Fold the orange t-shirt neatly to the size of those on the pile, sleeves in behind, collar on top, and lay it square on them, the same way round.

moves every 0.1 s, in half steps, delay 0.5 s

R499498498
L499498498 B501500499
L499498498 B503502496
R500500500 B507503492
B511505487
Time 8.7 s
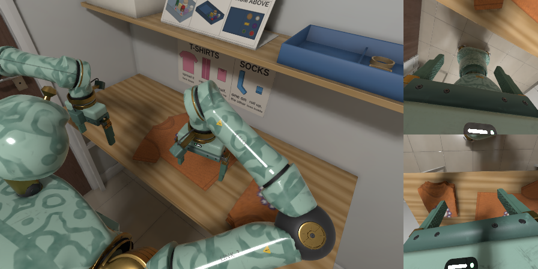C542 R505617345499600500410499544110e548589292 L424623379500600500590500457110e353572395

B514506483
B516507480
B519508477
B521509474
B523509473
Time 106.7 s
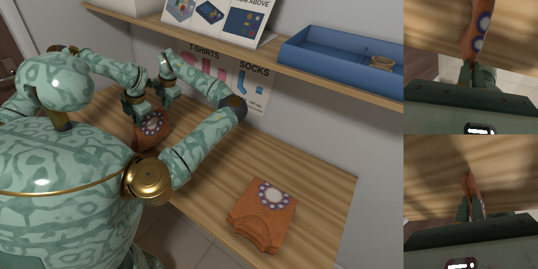C542 R467633440485598510573518434008e529596387 L446633411489598514574518435008e385581432

R490488484501522502500 L472488505500520500500
R490488482500524500500 L470490506500522500500
R490488478500526500500 L470490504501526502500
R491490474500528500500 L470490504501530502500
R492492471500530500500 L470492506500530500500
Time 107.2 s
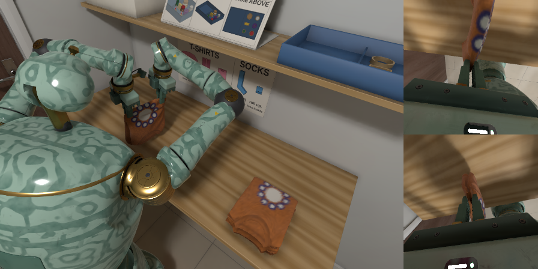C542 R463625438484598512562519424008e527592388 L437625414492598517563519425008e376578433

R490494472501532502500 L472494505500530500500
R490496472501532502500 L474496505500530500500e468508507
R492496471498530501500 L478496503501530502500
R492496471498526501500 L480496505501528502500
R490498472500524500500 L482498504500526500500e476508504
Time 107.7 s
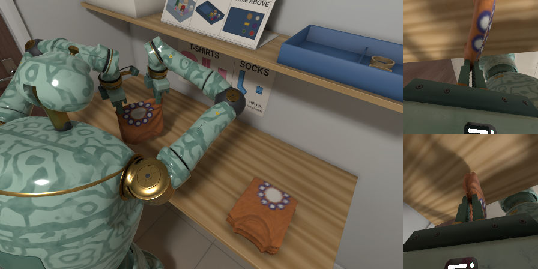C542 R461623433487598515544519412008e527590387 L430623416496598519545519413007e368580436

R493500473500524500500 L486498503500524500500e475500500
R493498473500524500500 L488498502500522500500
R493498475500522500500 L488500502500520500500
R492498477500520500500 L489500504500520500500
R492498477498520501500 L491498503500520500500
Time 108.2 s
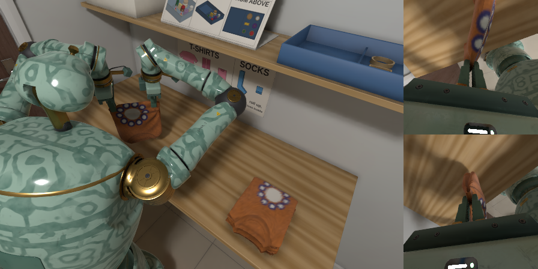C542 R459623425491598518518520404008e527590386 L425623417502598520519519404007e361583438

R492498477498520501500 L492498501501520502500
R492500477498518501500 L494500500499518503500e490504501
R492500477500516500500 L494500500498518501500
R493498479500516500500 L494498502500518500500
R493498481500516500500 L496498501500516500500
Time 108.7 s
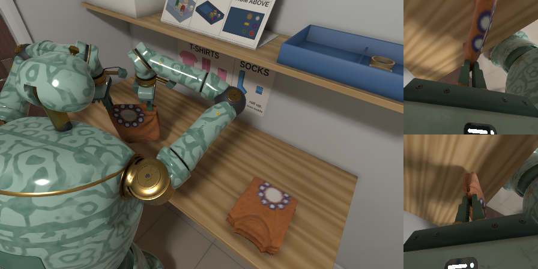C542 R457622420494598519500519402008e527589386 L422622418505598519503519402007e356586439

R494498483498516501500 L498500501500514500500e494502500
R496500482498514501500 L497500499500514500500
R496498482497512499500 L497498499500514500500e487500500
R494498483499512498500 L498498501498512501500
R495498485500512500500 L498498501498510501500
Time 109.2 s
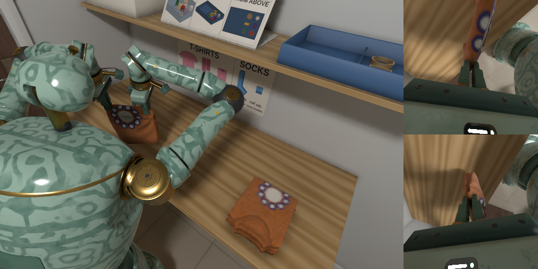C542 R455622414497598519485519403008e525588387 L421622419507598517487518403007e354588440

R495500487498510501500 L500500500500510500500
R497500492498506501500
hold
hold
hold
